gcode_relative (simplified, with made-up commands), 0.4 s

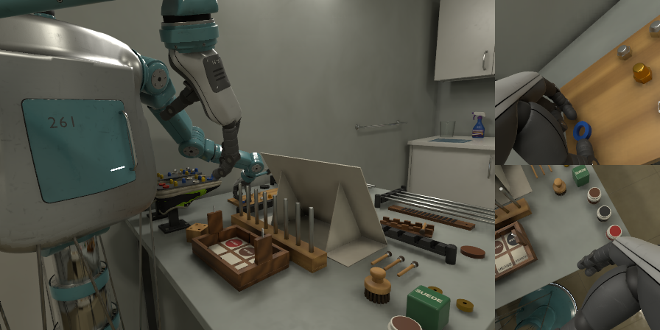R 413 -6 378, -72 23 -65, 69 19 -70, 96, tips 15 -12 123, 21 106 124, 4 106 125. L 36 709 14, 0 0 -100, 97 -26 0, 18, tips 17 -24 107, 17 -70 108, 7 -44 74. Base. Camera 695 -325 416, -51 84 -18, 86 51 -4

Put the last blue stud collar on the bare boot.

T2 G91 G1 X0.4 Y-0.2 Z-8.6 A0.0 B0.0 C0.0 S18.1
